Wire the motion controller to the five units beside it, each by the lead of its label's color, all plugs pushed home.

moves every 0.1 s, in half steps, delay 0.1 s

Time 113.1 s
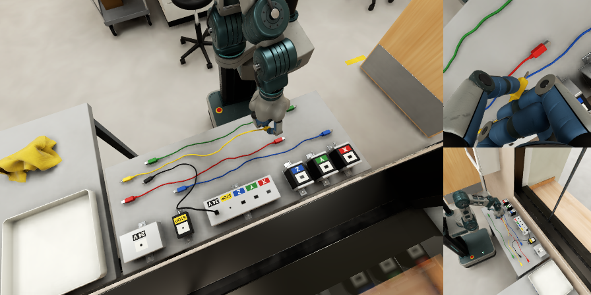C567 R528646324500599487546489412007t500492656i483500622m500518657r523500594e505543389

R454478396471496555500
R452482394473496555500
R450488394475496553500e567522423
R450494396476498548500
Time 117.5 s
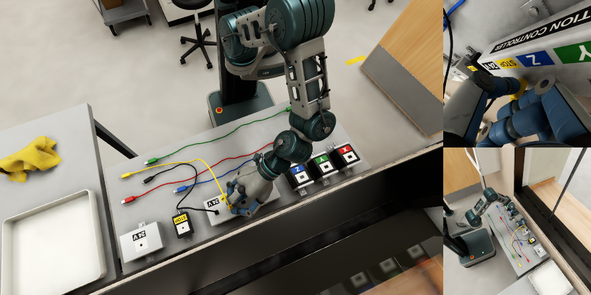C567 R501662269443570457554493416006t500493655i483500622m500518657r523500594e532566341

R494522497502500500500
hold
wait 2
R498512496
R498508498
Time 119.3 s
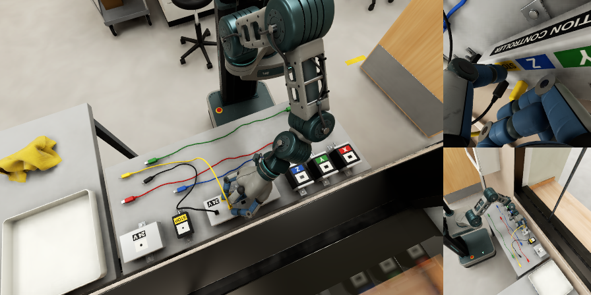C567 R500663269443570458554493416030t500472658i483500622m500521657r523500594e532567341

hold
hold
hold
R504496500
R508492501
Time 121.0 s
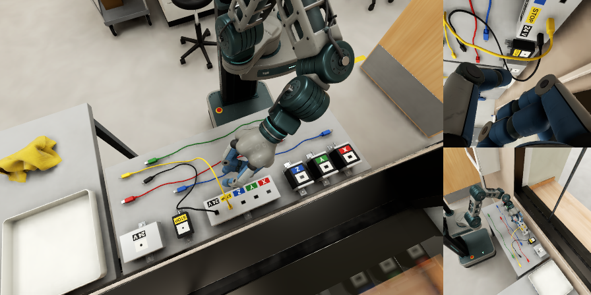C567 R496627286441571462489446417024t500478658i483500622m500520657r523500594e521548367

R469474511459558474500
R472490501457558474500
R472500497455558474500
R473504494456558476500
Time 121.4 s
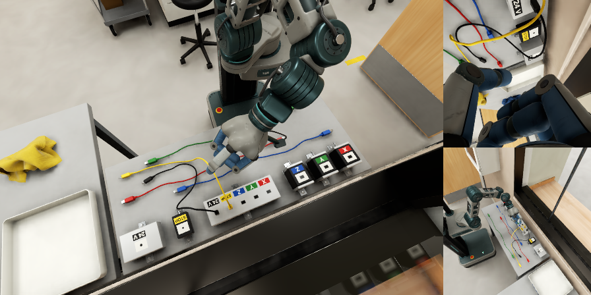C567 R490622288439572465447431450024t500478658i483500622m500520657r523500594e518547369

R475506492456558476500
R475508492456558476500e489512487
R473508494456558476500
R471508495456558476500
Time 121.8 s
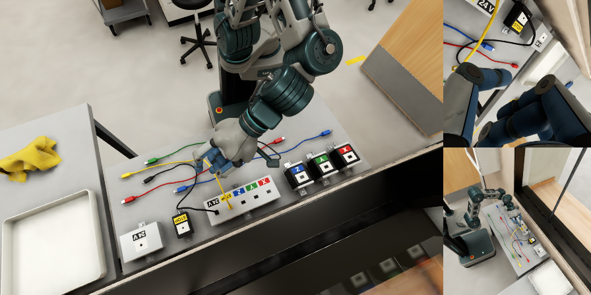C567 R485623287438572468426433494024t500478658i483500622m500520657r523500594e517548366

R475506492456556478500
R475508492454556478500
R473514494456556480500
R474526496458554482500
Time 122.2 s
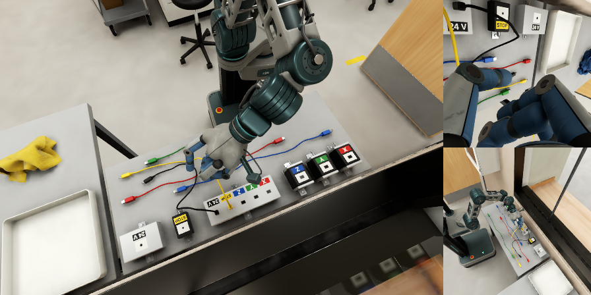C567 R478625285437572471426456551024t500478658i483500622m500520657r523500594e515551363

R474548500462548483500
R472568505466542485500
R472588507471536489500
R474600506473532490500
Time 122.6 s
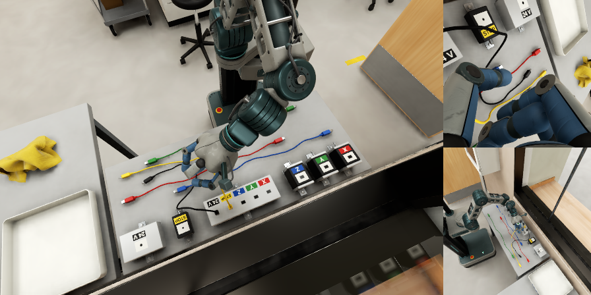C567 R473635286436572474443478580024t500478658i483500622m500520657r523500594e513553359

R477602508477526492500
R479596508481520492500
R486580505487514493500
R492560505492510497500
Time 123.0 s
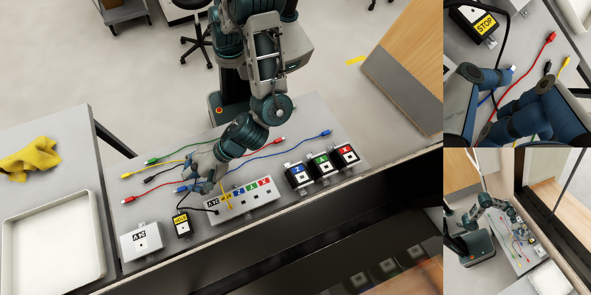C567 R468658287435572475461497592024t500478658i483500622m500520657r523500594e513563350

R496538502496504498500
R498522500
R498508500
hold
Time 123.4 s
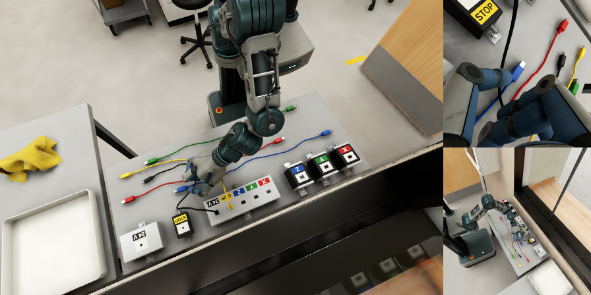C567 R467665287435572475464500593024t500478658i483500622m500520657r523500594e513566347

hold
R494506499e494510501
R487514495
R481520494
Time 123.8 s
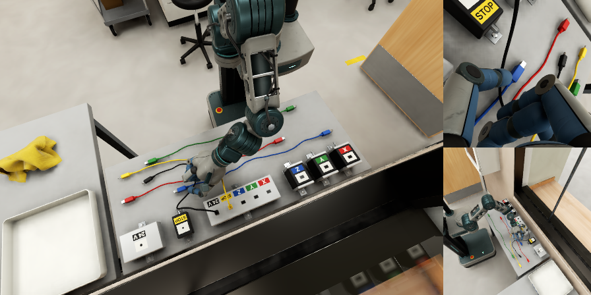C567 R466666287435572475464500593024t500478658i483500622m500520657r523500594e512568347

R479524494
R479524494
R481524494
R486520495
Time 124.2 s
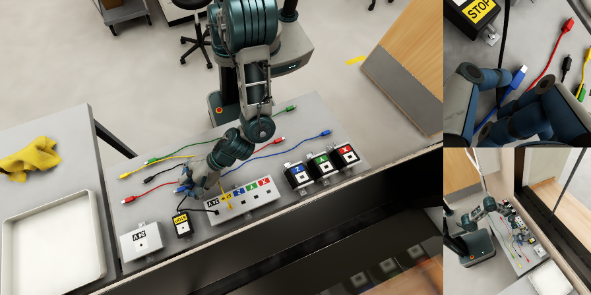C567 R462670286435572475464500593024t500478658i483500622m500520657r523500594e510570345

R492516497
R496508498
R500506500
hold
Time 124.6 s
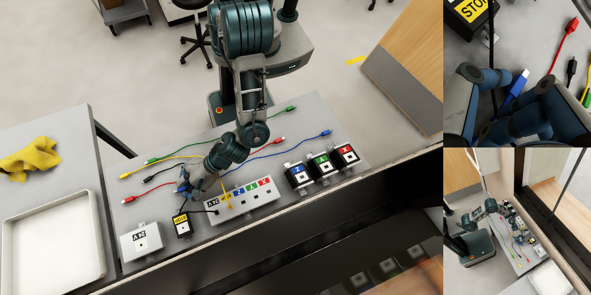C567 R460674285435572475464500593024t500478658i483500622m500520657r523500594e509573343

hold
hold
Rt500519496m500485495
hold
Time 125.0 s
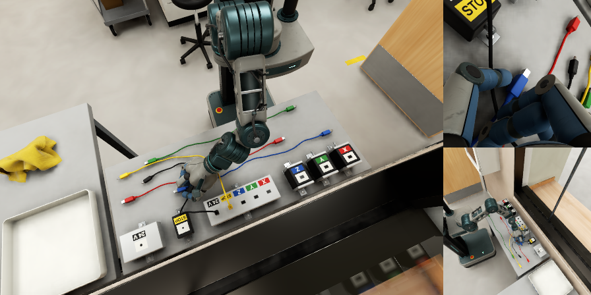C567 R460674285435572475464500593022t500478658i483500622m500520657r523500594e509573343

Rt500518495m500485494
Rt500522490m500483491
Rt500523488
Rm500481489
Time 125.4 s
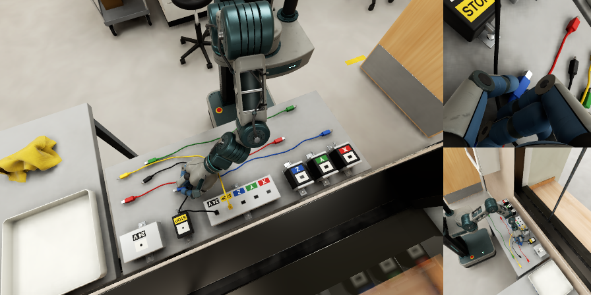C567 R460674285435572475464500593008t500491657i483500622m500518658r523500594e509573343

Rt500518489m500478488
Rt500516490m500476487
Rt500516491m500475487
hold
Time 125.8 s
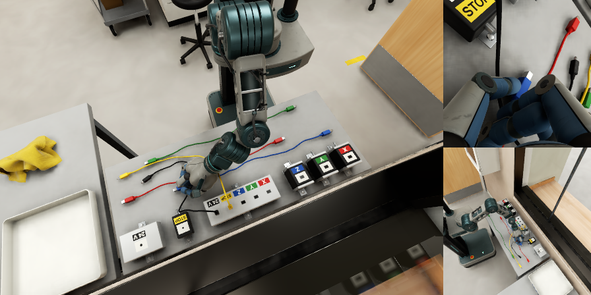C567 R460674285435572475464500593008t500493657i483500622m500520658r523500594e509573343

hold
R498496500
R498490500
R500478500
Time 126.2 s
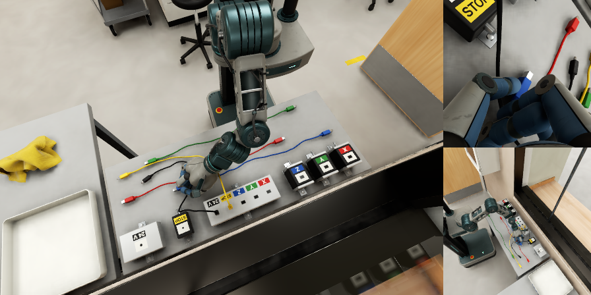C567 R460673285435572475464500593008t500493657i483500622m500520659r523500594e509573343

R500470500
R500466500
R500468500
R500474500
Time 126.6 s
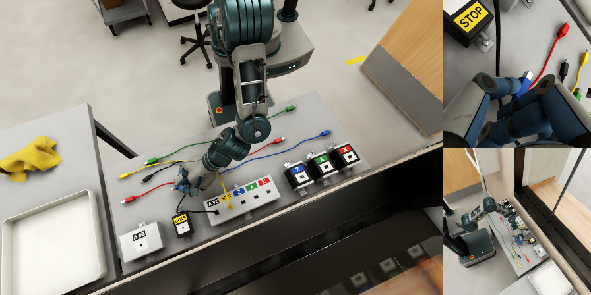C567 R460667285435572475464500593008t500493657i483500622m500520659r523500594e508568346

R500482498
R500492500
hold
hold
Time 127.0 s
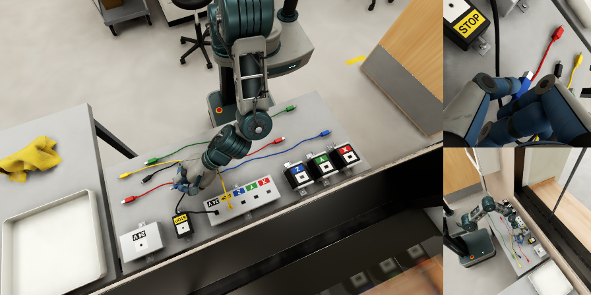C567 R460664285435572475464500593008t500493657i483500622m500520659r523500594e508567347

hold
R502490500504494502500
R506476497511488505500
R512456497519478508500
R518438496527468512500
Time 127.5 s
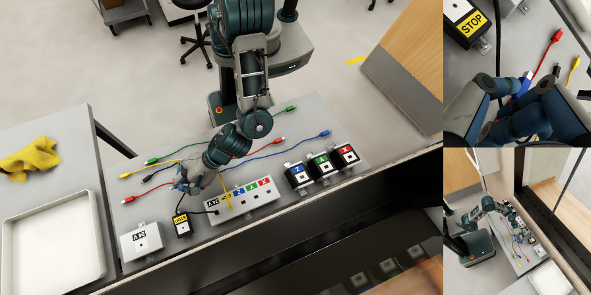C567 R461662285435572475460496591008t500493657i483500622m500520659r523500594e509566348

R522416496538456515500
R526402496544448518500
R529398493546444522500
R531406493548442522500
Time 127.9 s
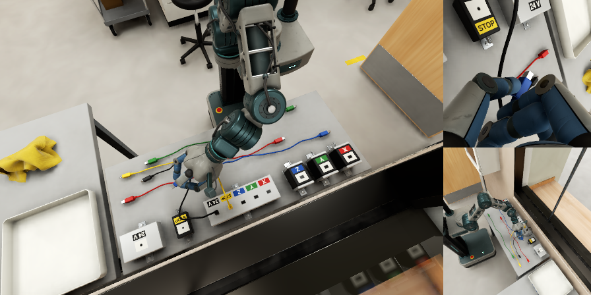C567 R465645284436572473437470571008t500493657i483500622m500520659r523500594e510557355

R531422493548444522500
R531440493548444524500
R533464491548442524500
R535482491548442524500
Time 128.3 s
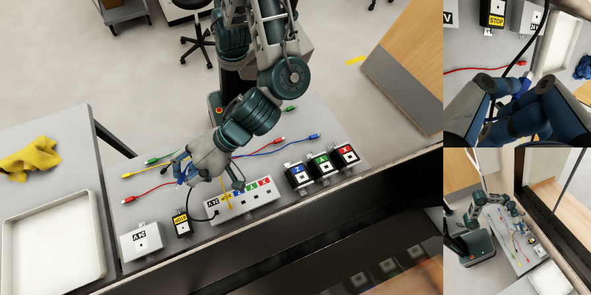C567 R473627282436571470423439519008t500493657i483500622m500520659r523500594e514551361

R535494493546444524500
R537498492547444526500
R537500492547444526500
R536500495549444526500
